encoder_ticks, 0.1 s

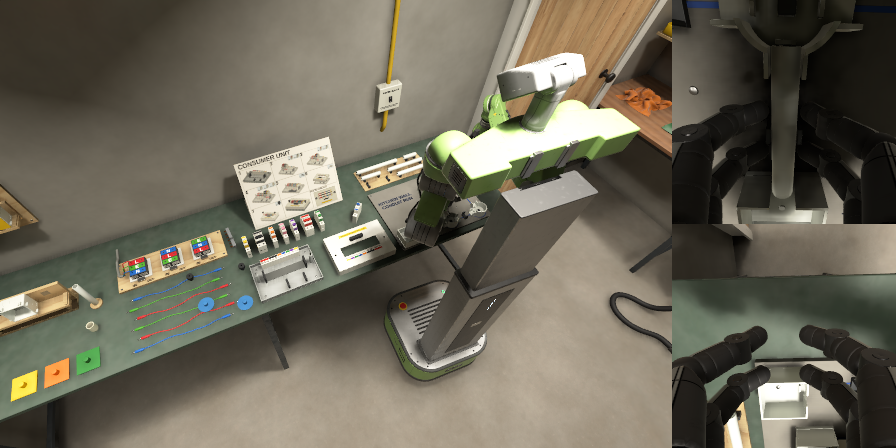R joints 15 -25 96 33 131 133 -68, 472 -304 980, 0 0 -100, -100 -7 0, 24, tips 18 -20 146, 18 20 146, -18 21 147, -18 -20 147. L joints -47 -32 59 79 49 -134 10, 303 -40 882, 0 0 -100, -7 100 0, 24, tips 19 20 147, 18 -20 147, -18 -20 147, -18 20 146. Torso joints 775. Base. Camera -531 752 2161, 56 -20 -80, -34 -94 -1
2221,1769,3143,2424,3544,3556,1277,24,18,-20,146,18,20,146,-18,21,147,-18,-20,147,1511,1687,2716,2946,2609,524,2167,24,19,20,147,18,-20,147,-18,-20,147,-18,20,146,775,0,0,2048

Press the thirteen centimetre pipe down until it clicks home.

2221,1769,3143,2424,3544,3555,1277,24,18,-20,146,18,21,146,-18,21,147,-18,-20,147,1511,1688,2715,2946,2609,524,2167,2,19,12,147,18,-11,147,-18,-13,147,-18,13,147,775,0,0,2048
